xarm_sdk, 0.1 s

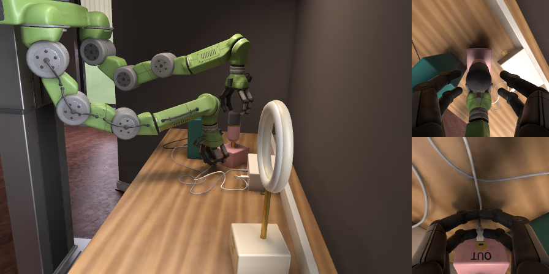R 602 40 784, 13 16 -98, -77 64 0, 0, tips 18 -6 132, 18 4 131, -18 11 130, -18 -13 130. L 674 122 988, 2 0 -100, 76 -65 2, 68, tips 18 42 144, 18 -42 144, -18 -42 144, -18 42 144. Base. Camera 648 -1212 1292, -6 95 -30, 100 8 4
right.set_servo_cartesian([601.8, 40.4, 784.0, -179.9, 11.7, -129.6])
right.set_gripper_position(0)
right.move_thumb(18.0, -5.9, 131.7)
right.move_index(18.4, 4.4, 131.3)
right.move_middle(-18.4, 11.0, 129.9)
right.move_ring(-18.4, -13.0, 129.7)
left.set_servo_cartesian([674.3, 122.4, 988.0, 179.1, -1.1, 49.1])
left.set_gripper_position(458)
left.move_thumb(18.3, 42.0, 143.7)
left.move_index(18.4, -41.9, 144.2)
left.move_middle(-18.4, -42.1, 144.4)
left.move_ring(-18.4, 42.2, 143.9)
base.move(0.0, 0.0, 0.0)

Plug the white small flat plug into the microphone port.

right.set_servo_cartesian([601.7, 39.5, 784.1, -179.8, 11.9, -129.5])
right.move_thumb(18.2, 14.4, 114.1)
right.move_index(18.4, -24.0, 105.1)
right.move_middle(-18.4, -15.6, 109.5)
right.move_ring(-18.4, 14.0, 109.7)
left.set_servo_cartesian([672.4, 124.6, 984.9, 179.8, -0.3, 50.3])
left.move_thumb(18.3, 41.5, 143.4)
left.move_index(18.4, -41.3, 144.1)
left.move_middle(-18.4, -42.0, 144.5)
left.move_ring(-18.4, 41.5, 143.6)
base.move(0.1, -0.1, 0.0)
